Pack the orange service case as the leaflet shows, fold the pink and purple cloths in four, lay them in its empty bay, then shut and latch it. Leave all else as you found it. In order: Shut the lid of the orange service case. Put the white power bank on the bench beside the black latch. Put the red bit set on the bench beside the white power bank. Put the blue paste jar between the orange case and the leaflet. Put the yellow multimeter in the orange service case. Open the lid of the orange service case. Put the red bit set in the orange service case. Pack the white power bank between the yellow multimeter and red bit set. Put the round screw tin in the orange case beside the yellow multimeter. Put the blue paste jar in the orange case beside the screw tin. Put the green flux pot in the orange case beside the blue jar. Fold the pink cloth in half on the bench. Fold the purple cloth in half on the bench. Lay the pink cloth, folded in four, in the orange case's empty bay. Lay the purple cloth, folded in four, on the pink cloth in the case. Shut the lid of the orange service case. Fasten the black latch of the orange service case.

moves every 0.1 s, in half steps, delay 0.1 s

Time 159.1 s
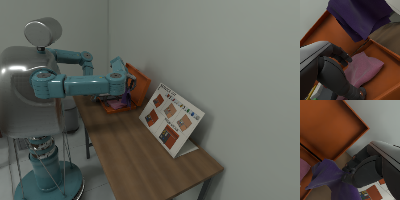C528 R479634538500600499586501551000t515537624i522551625m504551626e467590453 L448673548540588524424547454074t516500623i521411625m504411625e387606586

R478502604 L483444521499502504500t498497502e479448529
R482502584 L472446549496502509500t498487504e450440552
R488502562 L463454575496504514500t498486504e419438567
R495500533 L461458588494506514500t500488502e397436569
L459460589492506517500e381452563
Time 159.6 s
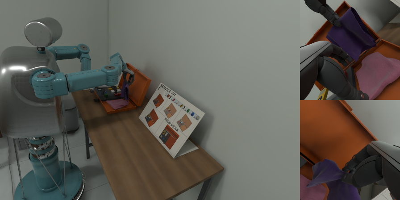C528 R473635563500600500586501551000t515537624i522551625m504551626e455589476 L441660558535591521420541455077t515503624i521411625m504411625e377593596

L457462589492506517500e371468551
L457460591494506514500e369472537
L457460591494506514500e372486524
R500500500 L457460589492504517500e381492513
L459462591492504517500
